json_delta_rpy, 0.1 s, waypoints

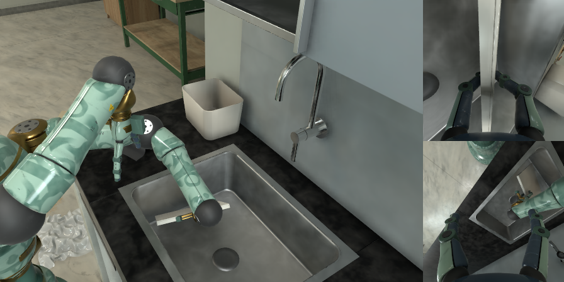R 354 59 467, 0 0 -100, 0 100 0, 83, tips 0 -50 96, 0 49 97. L 424 253 134, -37 60 -71, -36 60 71, 0, tips 0 4 95, 0 -4 96. Camera 628 -431 912, -18 78 -60, 97 22 0

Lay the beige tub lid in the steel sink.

{"right": {"position": {"x": -0.1, "y": 0.8, "z": 0.2}, "rotation": {"roll": 0.1, "pitch": -0.1, "yaw": 0.0}}, "left": {"position": {"x": 0.2, "y": -2.0, "z": -39.5}, "rotation": {"roll": 0.2, "pitch": -0.2, "yaw": -0.3}, "thumb": {"thumb_x": 0.0, "thumb_y": -16.6, "thumb_z": -10.4}, "index": {"index_x": 0.0, "index_y": 25.8, "index_z": -19.7}}}
